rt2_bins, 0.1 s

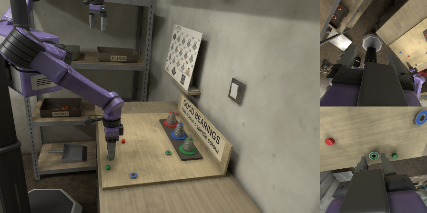R 122 -512 914, 0 0 -100, -58 -81 0, 44. L 491 51 1317, 0 0 -100, 0 -100 0, 94. Base. Camera -412 -1122 1481, 74 54 -40, 62 -78 11

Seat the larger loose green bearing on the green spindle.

0 128 128 128 128 128 128 135 128 128 128 128 128 128 0 128 128 128
